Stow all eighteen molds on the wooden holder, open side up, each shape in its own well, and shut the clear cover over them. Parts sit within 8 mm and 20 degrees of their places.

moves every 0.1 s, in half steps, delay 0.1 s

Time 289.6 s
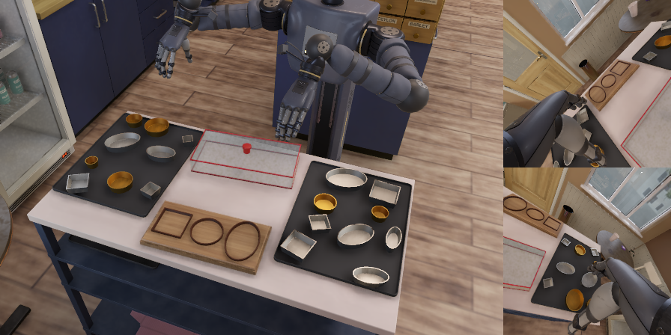C543 R441692580500600500446500416096t515488623i521606624m504606625r487607622l472604602e440690665 L529691503500600500554500584096t515512623i521394624m504394625r487393622l472396602e616677520

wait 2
Li501500500r500511501l500502501
Li502500500m501500500r500542494l502524507
Lm502500500r502564467l506554496
Li502500500r503552448l507562468
Lr502525453l504539454
Lr501504475l502513465
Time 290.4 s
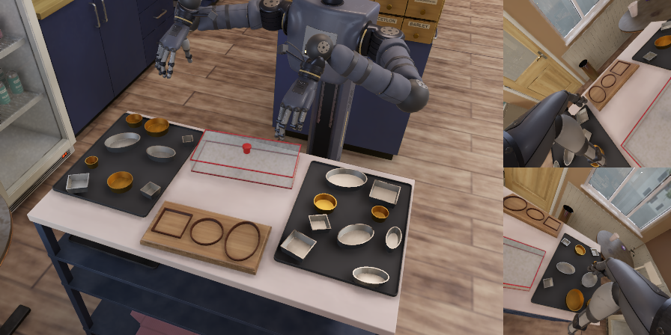C543 R441692580500600500446500416096t515488623i521606624m504606625r487607622l472604602e440690665 L529691503500600500554500584096t515512623i523395624m506394625r489456592l477449599e616677520

Ll501500485
Lr500500498l501500497
Lr500500498l501500498
Ri501500500r500489501l500498501 Ll500500498
Ri502500500m501500500r500458494l502476507
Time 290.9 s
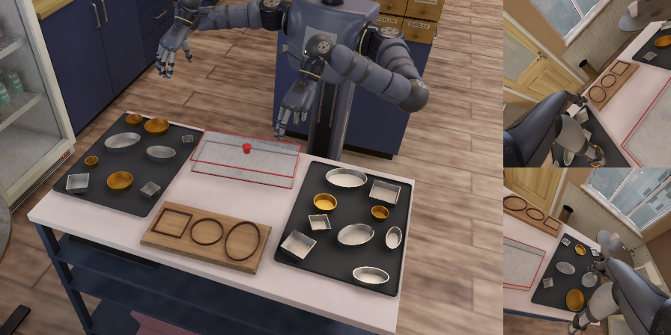C543 R441692580500600500446500416096t515488623i521606624m504606625r487606622l472604602e440690665 L529691503500600500554500584096t515512623i524395624m506394625r490460567l479461563e616677520

Rm502500500r502436467l506446496 Ll500500498
Rm502500500r503448447l507438468
Ri501500500r502476454l504461454
Rr501496475l502487462 Ll500500499
Rr500500493l500501484
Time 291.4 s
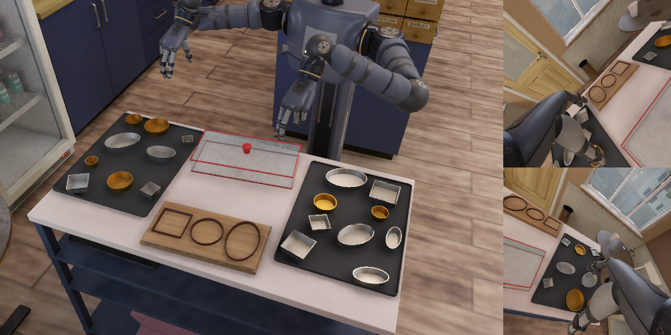C543 R441692580500600500446500416096t515488623i523605624m506606625r490540571l478538570e440690665 L529691503500600500554500584096t515512623i524395624m506394625r490460566l479461560e616677520

Rl501500495
Rr500500498 B500500497
Rl501500498 B500500488
B500500474
R497500503l500500499 L497500503 B500500461
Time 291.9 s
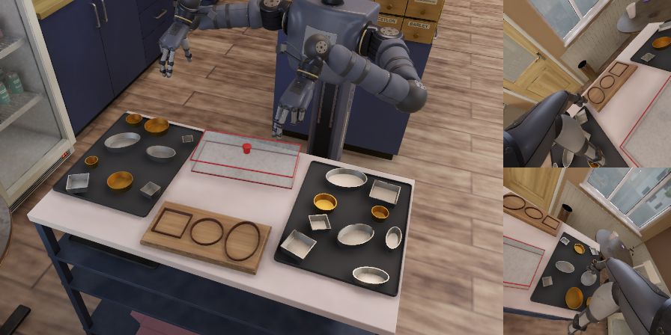C543 R440692583500600500444500417096t515488623i524605624m506606625r490540566l479539560e440690667 L526691503500600500556500583096t515512623i524395624m506394625r490460566l478461560e614677519

B500500451
R499500504 B500500442
R500500503 L499498501 B500500434
L499498501 B500500428
R500500503 B500500425
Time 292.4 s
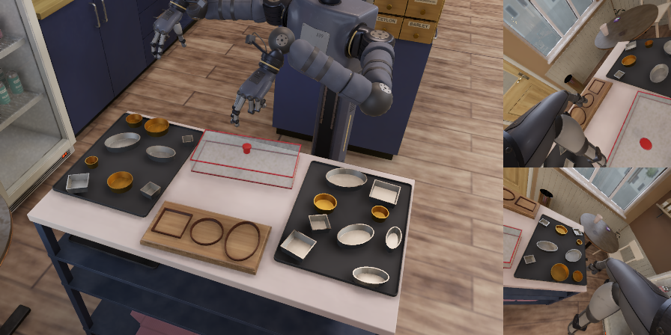C543 R430692614500600500428500430096t515488623i524605624m506606625r490540566l479539560e446690694 L497691518500600500572500570096t515512623i524395624m506394625r490460566l478461560e589677515

B500500423
B500500423
B500500426
B500500432
B500500438
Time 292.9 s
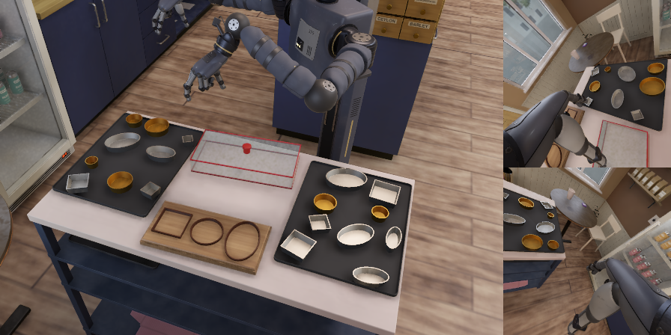C543 R426692657500600500412500453096t515488623i524605624m506606625r490540566l479539560e465690729 L464691546500600500588500547096t515512623i524395624m506394625r490460566l478461560e551677517

B500500447
L501500499 B500500457
R500498497 B500500469
L501500496 B500500480
R500500494 B501500493
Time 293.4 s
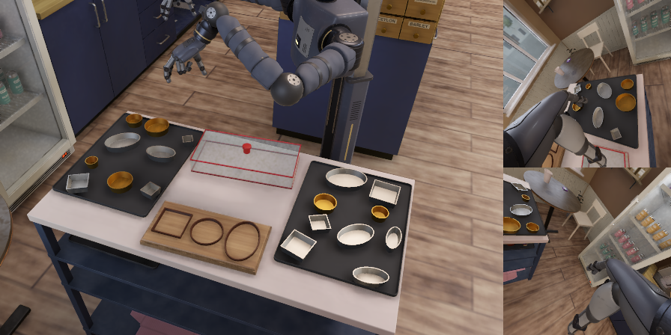C543 R430692683500600500405500469096t515488623i524605624m506606625r490540566l479539560e482690749 L449691567500600500595500531096t515512623i524395624m506394625r490460566l478461560e527677525

L501500496 B509500502
B523500509
L496504496 B538500513
B550501517
B557501519
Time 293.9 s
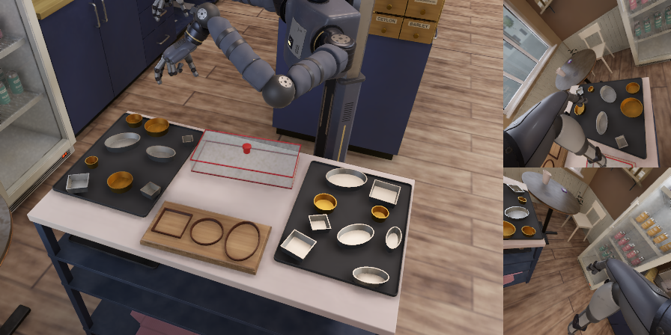C543 R419692676499600500406499467096t515488623i524605624m506606625r490540566l479539560e473690745 L440691561500600500594500533096t515512623i524395624m506394625r490460566l478461560e520677521

B558501519
B554501517
B547501515
B536500511
B522500506
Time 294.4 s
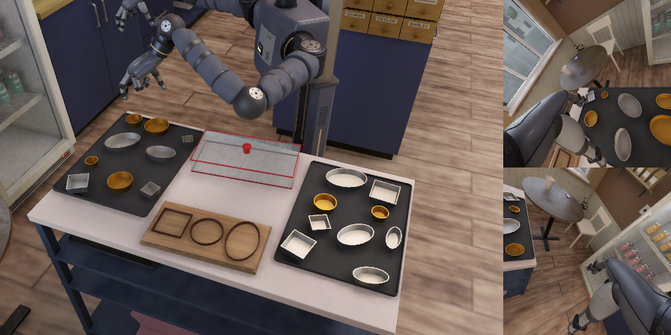C543 R389693655500600500408500461096t515488623i524605624m506606625r490540566l479539560e439690728 L418692541500600500592500539096t515512623i524395624m506394625r490460566l478461560e501677508

B507500504
R510494504 B500500507
B499500515
B500500524
B500500533
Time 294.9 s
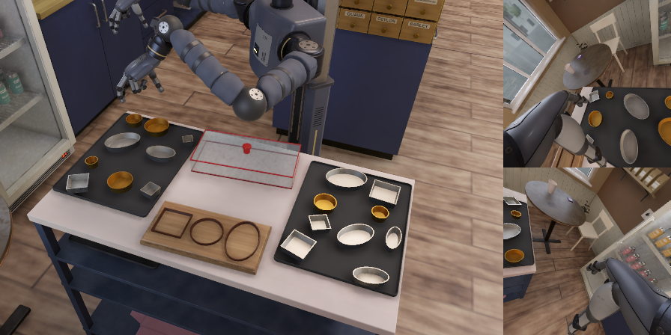C543 R387692649500600500410500457096t515488623i524605624m506606625r490540566l479539560e431690722 L419691537500600500591500543096t515512623i524395624m506394625r490460566l478461560e500677504

R497502494 L499504496 B500500541
L504498499 B500500549
R504496499 B500500555
L503500497 B500500561
L500502497 B500500567
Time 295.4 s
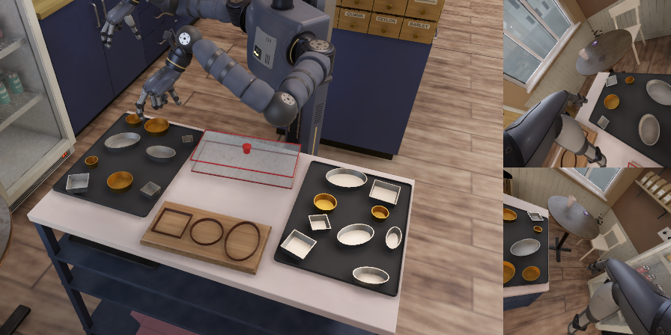C543 R386692621500600500418500442096t515488623i524605624m506606625r490540566l479539560e417690704 L438691517500600500582500558096t515512623i524395624m506394625r490460566l478461560e521677500

B500500572
R501500499 B500500576
L503498500 B500500579
B500500582
B500500583
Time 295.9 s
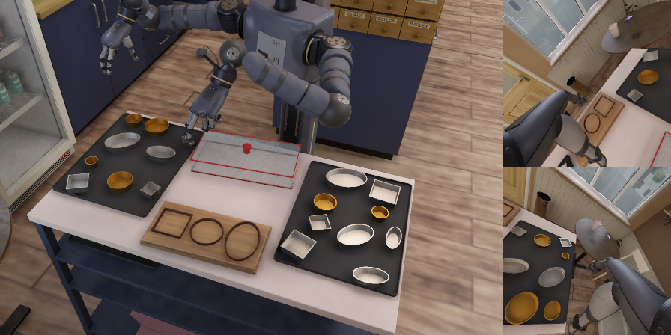C543 R395692579500600500438500422096t515488623i524605624m506606625r490540566l479539560e402690668 L474691493500600500562500578096t515512623i524395624m506394625r490460566l478461560e558677500

B500500583
L501500501 B500500582
B500500580
B500500577
B500500573
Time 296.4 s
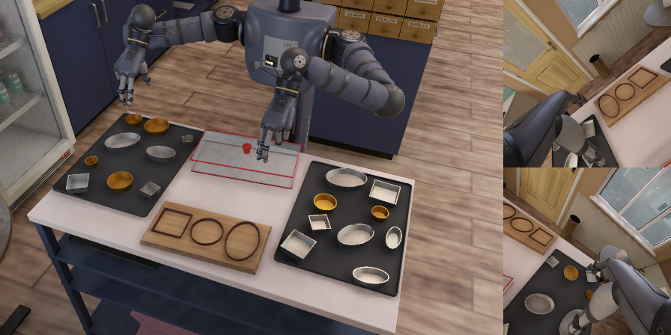C543 R417692538500600500465500407096t515488623i524605624m506606625r490540566l479539560e398690625 L519691480500600500536500593096t515512623i524395624m506394625r490460566l478461560e597677513

B500500569
B500500563
B500500557
B500500550
R499500501 L497498500 B500500543
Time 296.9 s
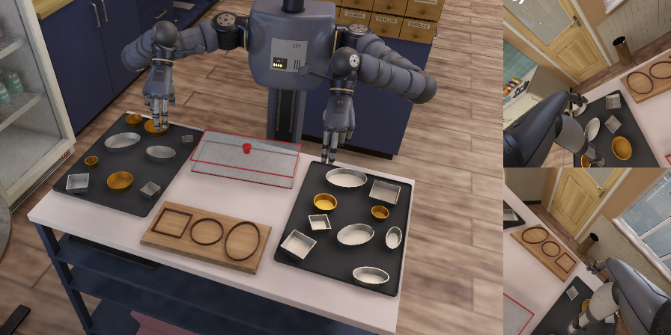C543 R443692512500600500488500401096t515488623i524605624m506606625r490540566l479539560e404690590 L556691480500600500512500599096t515512623i524395624m506394625r490460566l478461560e625677531

R497500503 B500500535
B500500527
L499500501 B500500518
R499500501 L496500501 B500500509
hold
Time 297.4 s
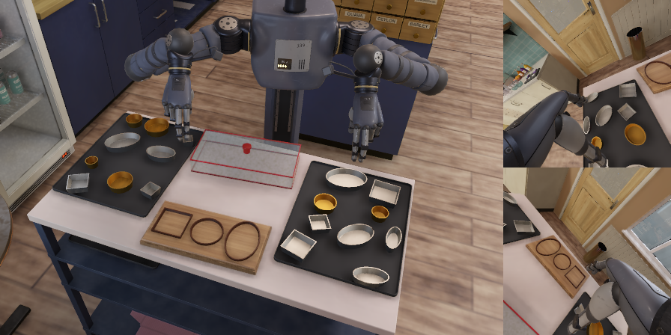C543 R457692503500600500499500400096t515488623i524605624m506606625r490540566l479539560e410690574 L572691483500600500501500600096t515512623i524395624m506394625r490460566l478461560e637677543

R497500500
hold
hold
hold
hold
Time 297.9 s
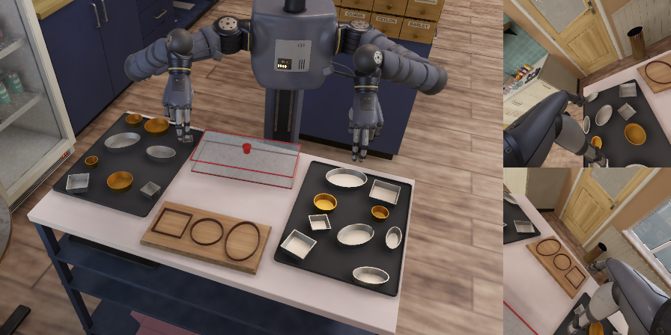C543 R456692503500600500499500400096t515488623i524605624m506606625r490540566l479539560e410690574 L572691483500600500501500600096t515512623i524395624m506394625r490460566l478461560e637677543

R503500500500500497500
R511502500499498493500
R521504499499496487500
R527504499500496483500
R533504499500496477500
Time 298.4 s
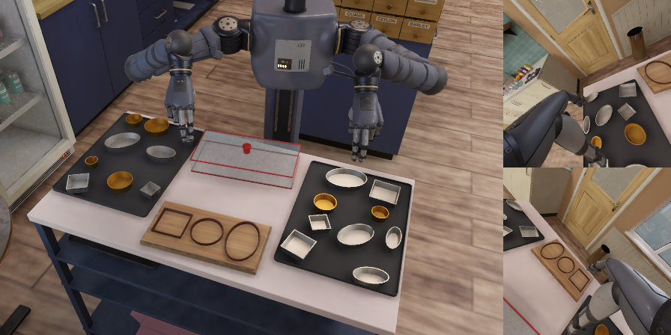C543 R460693502507600500500500400096t515488623i524605624m506606625r490540566l479539560e410691574 L572691483500600500501500600096t515512623i524395624m506394625r490460566l478461560e637677543

R541504499500496472500
R548502500500496466500
R552498502500496460500
R557494506503496455500e497518511
R559488509506496449500e496520516
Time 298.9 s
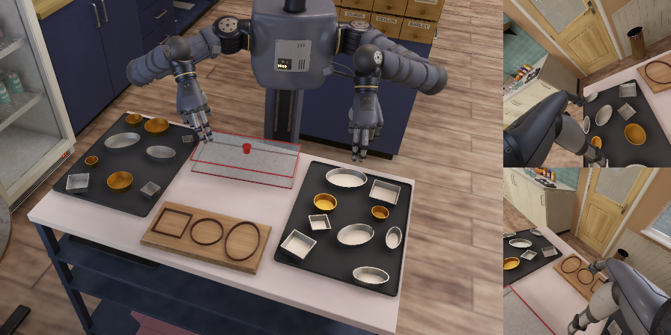C543 R473693502537593501504499400096t515488623i524605624m506606625r490540566l479539560e410695575 L572691483500600500501500600096t515512623i524395624m506394625r490460566l478461560e637677543

R559480509507498442500e499520513
R558472510509500438500e500526514
R552460513513500434500e500526514
R547448513517502427500e500528517
R534440512520504421500e500534523
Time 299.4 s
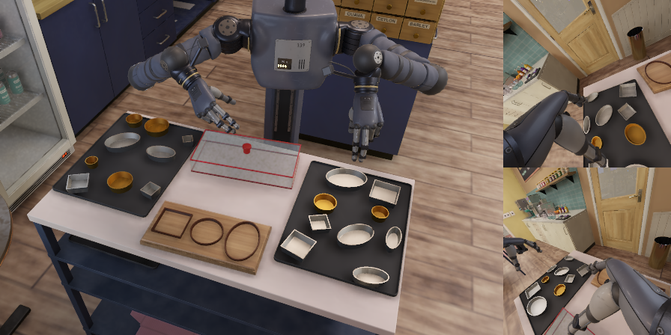C543 R490684506581558508506505400096t515488623i524605624m506606625r490540566l479539560e410701579 L572691483500600500501500600096t515512623i524395624m506394625r490460566l478461560e637677543

R520432509525506417500e500534525
R500424503527506414500e500530525
R480420497532508410500e500532528
R458422488539508405500e500532531
R436428481543508401500e500530531
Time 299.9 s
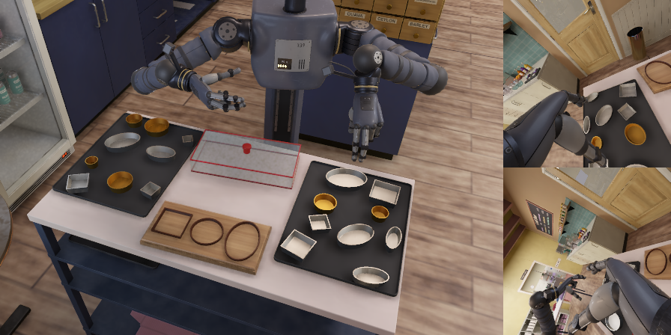C543 R492661506598479507512524404096t515488623i524605624m506606625r490540566l479539560e410709585 L572691483500600500501500600096t515512623i524395624m506394625r490460566l478461560e637677543

R415438477546508398500e501530533
R403456473549504396500e503528534
R400476470551500396500e503526531
R407500468553496400500e504524527
R422522470553492406500
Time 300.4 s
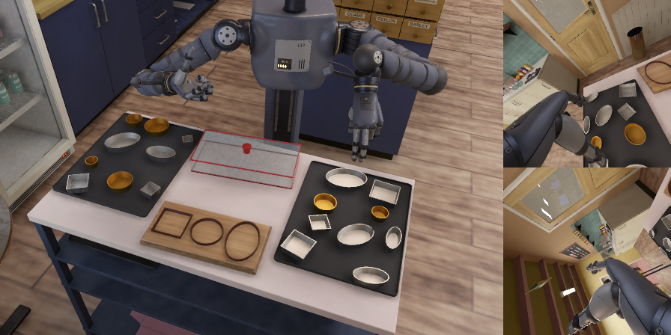C543 R465646498540412476542541419096t515488623i524605624m506606625r490540566l479539560e410716594 L572691483500600500501500600096t515512623i524395624m506394625r490460566l478461560e637677543

R442540473554488410500
R462554476554484415500
R479564479554482421500e507516513
R490572484554482424500e508518511
R496578490556482428500e507516513
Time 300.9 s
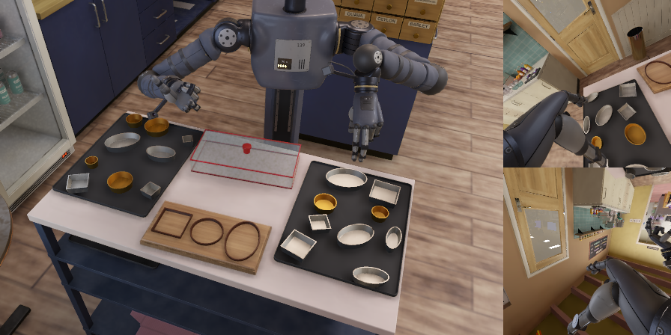C543 R451661490478430433580526446096t515488623i524605624m506606625r490540566l479539560e411721599 L572691483500600500501500600096t515512623i524395624m506394625r490460566l478461560e637677543

R493578499554484432500e506516517
R486576508554490435500e506516523
R473572518553494439500e505516528
R459564529550498445500e507518535
R447554541546502449500e507518541
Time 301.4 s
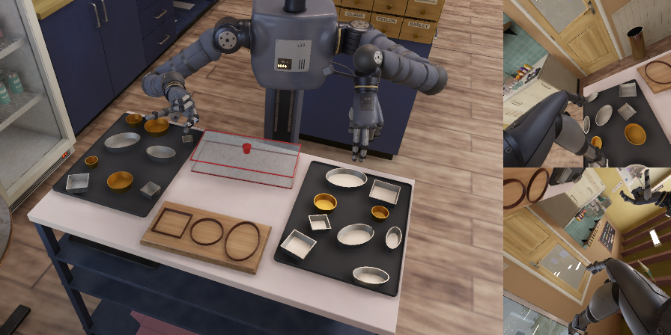C543 R445684491460491409592494460096t515488623i524605624m506606625r490540566l479539560e413725605 L572691483500600500501500600096t515512623i524395624m506394625r490460566l478461560e637677543

R443544551541504454500e505514545
R447538558536502459500e507512547
R454530565533500465500e507510547
R463522568530498468500
R471516573528496469500
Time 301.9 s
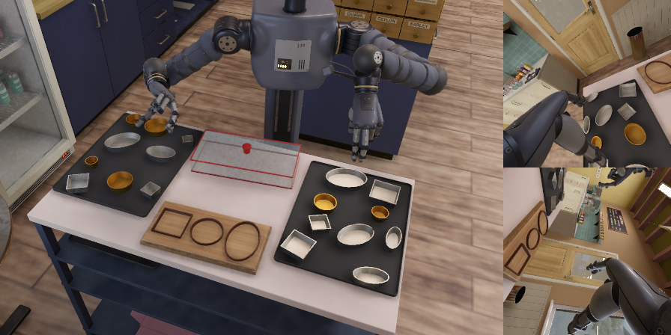C543 R432696506465538414585474454096t515488623i524605624m506606625r490540566l479539560e415729618 L572691483500600500501500600096t515512623i524395624m506394625r490460566l478461560e637677543

R480512576526494472500e507500547
R485508579524492476500e505496548
R488506579523492477500e504492547
R490506581523492480500e504490547
R491508582526492483500e504486547
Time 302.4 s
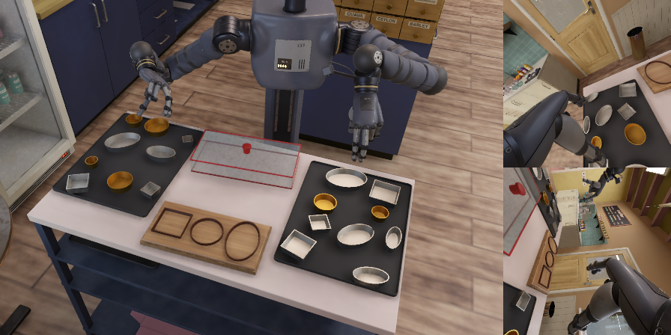C543 R428700528483563424581464453096t515488623i524605624m506606625r490540566l479539560e417729631 L572691483500600500501500600096t515512623i524395624m506394625r490460566l478461560e637677543

R490516583531494483500e503482548
R485524585535498485500e503478548
R480530582541500488500e500474545
R477534576542504489500e498470541
R476534569542508492500e498470538
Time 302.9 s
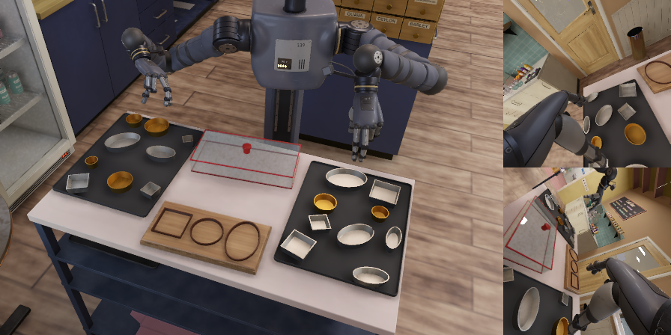C543 R425707552496585447577470445096t515488623i524605624m506606625r490540566l479539560e418725644 L572691483500600500501500600096t515512623i524395624m506394625r490460566l478461560e637677543

R476532564541510493500e497472531
R477528559540510495500e497472528
R478524555537508495500e497474523
R480518548533508496500e497476520
R483514542528508497500e497480517
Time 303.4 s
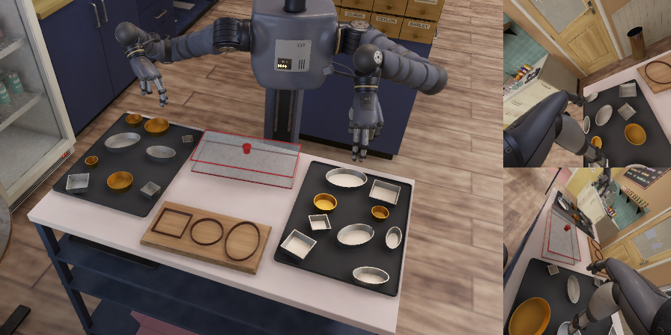C543 R419715569499598481571487431096t515488623i524605624m506606625r490540566l479539560e418718652 L572691483500600500501500600096t515512623i524395624m506394625r490460566l478461560e637677543

R487512535523508497500e499482513
R489508528518506499500
R491506523514504500500
R496502516510504499500
R497502508
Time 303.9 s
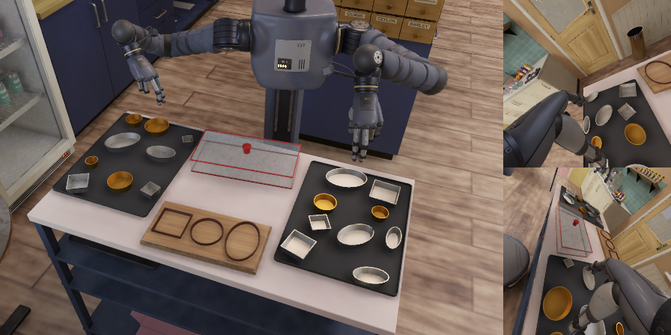C543 R416718578500600498566499425096t515488623i524605624m506606625r490540566l479539560e418714656 L572691483500600500501500600096t515512623i524395624m506394625r490460566l478461560e637677543

R499500501
R500500500501500501500
hold
hold
R501504518 L503516509
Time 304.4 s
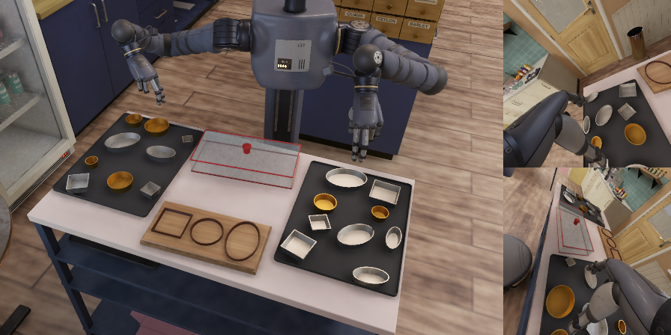C543 R416718579500600500566500425096t515488623i524605624m506606625r490540566l479539560e418713656 L572691483500600500501500600096t515512623i524395624m506394625r490460566l478461560e637677543

R501510541 L506532520
R501516564 L511550531
R502522579 L513560538
R502528591e568526554 L514572543
R501534589e572524553 L514576545
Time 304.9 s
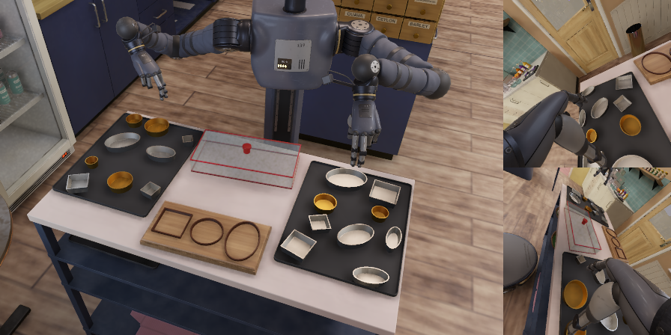C543 R416722594500600500566500425096t515488623i524605624m506606625r490540566l479539560e426719663 L574703490500600500501500600096t515512623i524395624m506394625r490460566l478461560e642683546

R502550568 L514580548
R501562535 L512580547
R500558477 L514580545
R498546429500500500500 L514580545
R498534409 L511576542e531524537
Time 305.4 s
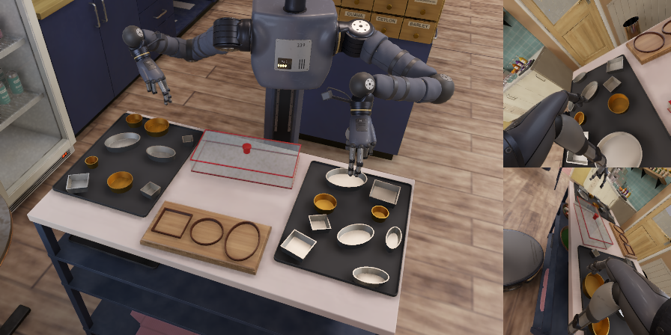C543 R416736601500600500566500425096t515488623i524605624m506606625r490540566l479539560e440726671 L578725503500600500501500600096t515512623i524395624m506394625r490460566l478461560e651694556

R499526414 L510568538500502500500
R500520426 L511556534
R500514441 L510546530
R500510458 L507534521
R500506472 L504524513
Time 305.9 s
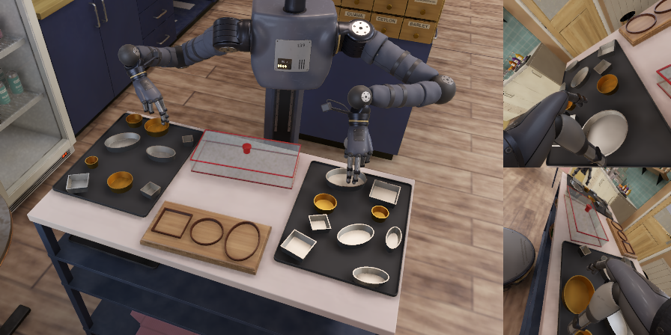C543 R416742582500600500566500425096t515488623i524605624m506606625r490540566l479539560e431727660 L581741512500600500502500600096t515512623i524395624m506394625r490460566l478461560e657700564

R499502484 L501510507
hold
R500500500
hold
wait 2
R500514500
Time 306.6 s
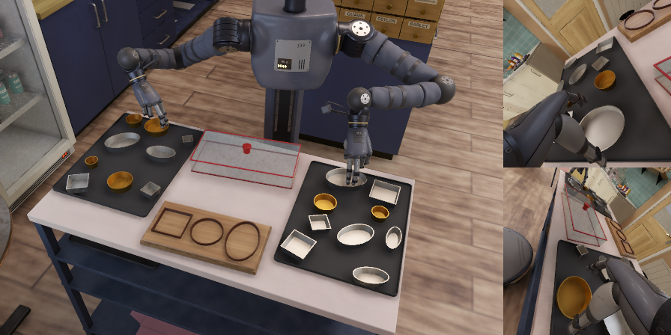C543 R416743579500600500566500425096t515488623i524605624m506606625r490540566l479539560e429727658 L581743513500600500502500600096t515512623i524395624m506394625r490460566l478461560e658701566

R500530503
R500536503
R500534500
R500526500
R500518500t500504501i500493501m500496500
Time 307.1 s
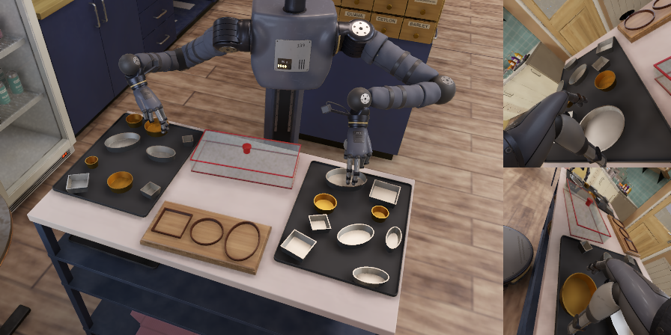C543 R416750579500600500566500425096t515488623i524605624m506606625r490540566l479539560e431729659 L581743513500600500502500600096t515512623i524395624m506394625r490460566l478461560e658701566

R500508500t500505501i500492501m500495500
R500504500t500504501i500493501m500495500
Rt500507501i500495500m500495500
Rt500506500i500495500m500495500
Rm500495500
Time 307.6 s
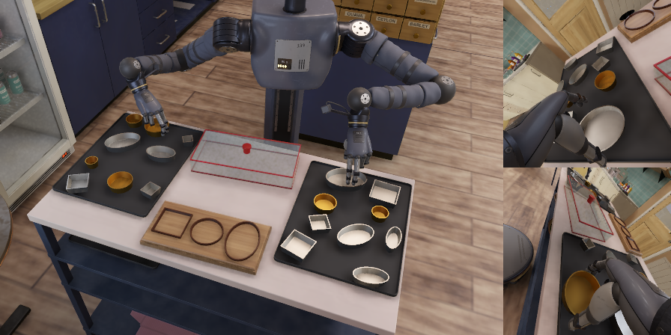C543 R416752579500600500566500425090t515493624i524597626m506601625r490540566l479539560e432730659 L581743513500600500502500600096t515512623i524395624m506394625r490460566l478461560e658701566

Rt500499500i500501500m500495500
Ri500502500m500495500
Rm500495500
Rt500506501i500497500m501500500
R500496500t500512501i500495500m500499500r500501498l500501498
